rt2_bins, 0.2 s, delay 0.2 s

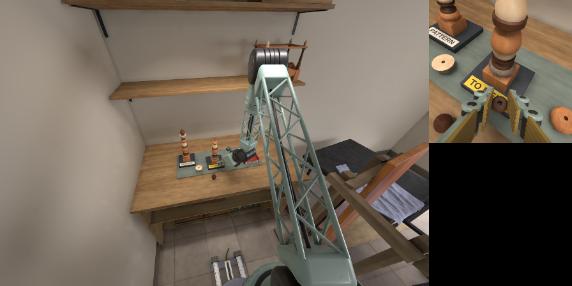R 840 -41 82, 58 28 -77, 43 -90 0, 28. Base. Camera 64 191 934, 76 -17 -63, -22 -98 0

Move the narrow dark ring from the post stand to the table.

0 114 126 127 127 128 103 222 128 128 128
